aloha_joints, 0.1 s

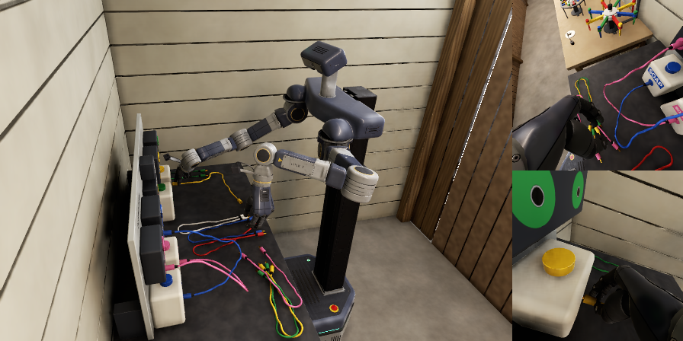R joints 8 60 -57 45 6 -98 130, 655 -231 68, 33 -6 -94, -13 -99 1, 3, tips 6 40 123, 24 57 126, 6 58 126, -10 41 62, -21 40 56. L joints 75 98 -79 105 83 -98 134, 443 363 257, 29 -36 -89, 12 -90 41, 24, tips 15 -27 124, 24 -66 125, 6 -66 125, -10 -40 66, -21 -39 59. Torso joints 604. Base. Camera 672 1299 1014, -22 -83 -51, -97 25 2
[1.310, 1.717, -1.380, 1.827, 1.453, -1.705, 2.330, 0.25, 0.015, -0.027, 0.124, 0.024, -0.066, 0.125, 0.006, -0.066, 0.125, -0.010, -0.040, 0.066, -0.021, -0.039, 0.059, 0.141, 1.055, -1.003, 0.792, 0.104, -1.705, 2.268, 0.03, 0.006, 0.040, 0.123, 0.024, 0.057, 0.126, 0.006, 0.058, 0.126, -0.010, 0.041, 0.062, -0.021, 0.040, 0.056, 0.604, 0.000, 0.000, 0.000]

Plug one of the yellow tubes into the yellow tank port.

[1.311, 1.718, -1.379, 1.829, 1.454, -1.705, 2.330, 0.25, 0.015, -0.028, 0.124, 0.024, -0.066, 0.125, 0.006, -0.066, 0.125, -0.010, -0.040, 0.066, -0.021, -0.039, 0.059, 0.152, 1.046, -1.004, 0.815, 0.099, -1.710, 2.268, 0.00, 0.016, 0.048, 0.121, 0.023, 0.052, 0.124, 0.006, 0.053, 0.123, -0.010, 0.041, 0.063, -0.021, 0.040, 0.056, 0.604, 0.000, 0.000, 0.000]
